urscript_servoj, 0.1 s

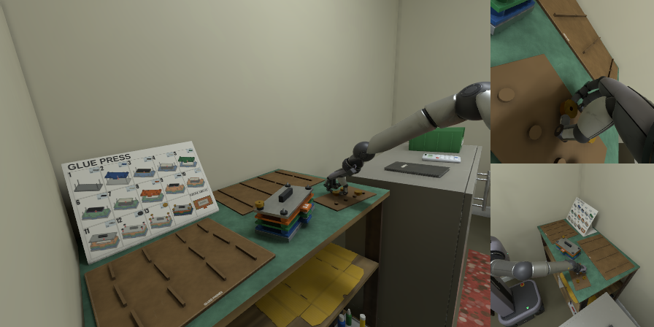R joints 132 47 16 86 -69 -22 21, 586 -330 11, 0 0 -100, 100 0 0, 15, tips 14 19 91, 14 57 92, 5 36 62, -8 33 55. Torso joints 628. Base. Camera 155 427 366, 77 -59 -24, -62 -78 -10
servoj([2.3073, 0.8283, 0.2851, 1.4950, -1.2010, -0.3806, 0.3659])
rq_move(207)
set_thumb([0.014, 0.019, 0.091])
set_index([0.014, 0.057, 0.092])
set_middle([0.005, 0.036, 0.062])
set_ring([-0.008, 0.033, 0.055])
set_torso([0.628])
set_base([0.000, 0.000, 0.0000])

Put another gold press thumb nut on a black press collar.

servoj([2.3170, 0.8341, 0.2946, 1.4973, -1.1940, -0.3961, 0.3486])
rq_move(255)
set_thumb([0.014, 0.023, 0.089])
set_index([0.015, 0.052, 0.090])
set_middle([0.005, 0.036, 0.059])
set_ring([-0.008, 0.034, 0.052])
set_base([0.000, 0.000, 0.0002])
